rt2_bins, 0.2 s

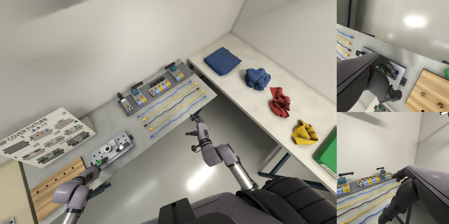R 342 -196 1090, 57 32 -75, 75 -57 33, 96, tips 15 -12 123, 26 105 124, 5 106 125, -16 106 122, -40 102 103. L 262 488 974, 34 60 -72, -6 78 62, 50, tips 15 -14 124, 23 -79 125, 5 -80 125, -11 -40 66, -27 -37 59. Base. Camera 213 -17 1765, 35 -11 -93, -30 -95 0

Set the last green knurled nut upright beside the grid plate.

0 128 128 128 128 128 128 0 128 128 128 128 128 128 128 128 128 128 128 128 128 128 128 124 133 126 148 132 108 121 128 128 128 128 128 128 128 128 128 128 128 128 128 128 128 128 128 128
